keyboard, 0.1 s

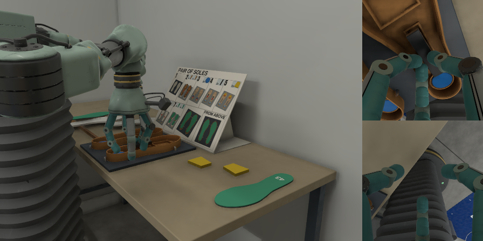R -122 247 669, -1 100 0, -74 -1 -68, 56, tips 0 -36 147, 31 18 147, -31 18 147. L -146 317 957, 7 99 -9, 59 -11 -80, 7, tips 0 16 147, 6 -6 145, -8 -6 145. Base. Camera 1176, 0 26 97, 100 1 0

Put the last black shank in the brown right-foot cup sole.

R> x1 L> x7
